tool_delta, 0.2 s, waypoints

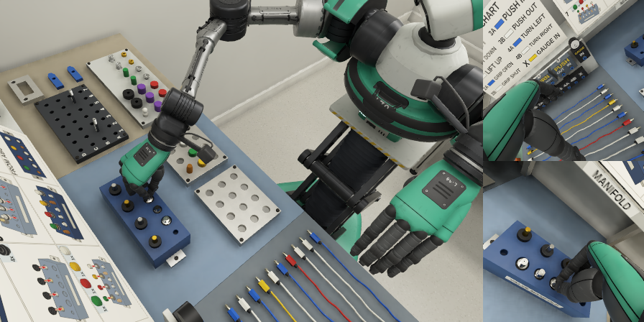R -120 654 369, -1 100 -1, -74 -1 -67, 0, tips 14 40 125, 17 50 125, 7 43 70, -10 41 62, -21 40 56. L 271 430 210, 0 100 0, 74 0 67, 96, tips 15 12 123, 21 -106 124, 4 -106 125, -13 -107 122, -28 -104 102. Base. Camera 727, 11 80 59, 99 -13 0

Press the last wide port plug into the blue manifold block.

R499500509502500500500t501501499i500502500m500500502r500500502l500500502 L501497501500500500500 B500500500
